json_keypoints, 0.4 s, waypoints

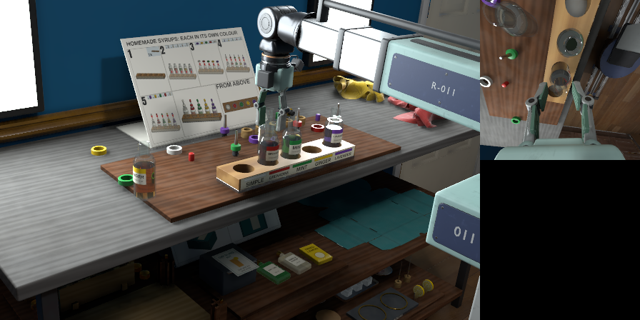R 12 -641 149, 0 0 -100, -25 97 0, 44. Base. Camera 900 277 588, -60 -69 -39, -77 64 5
{"arm": {"points": [11.6, -641.0, 268.5, 19.5, -672.2, 148.6, 3.8, -610.2, 148.5]}, "base": [0.0, 0.0, 0.000]}

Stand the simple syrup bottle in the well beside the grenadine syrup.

{"arm": {"points": [-32.7, -690.0, 297.1, -42.4, -720.7, 177.2, -23.1, -659.8, 177.0]}}
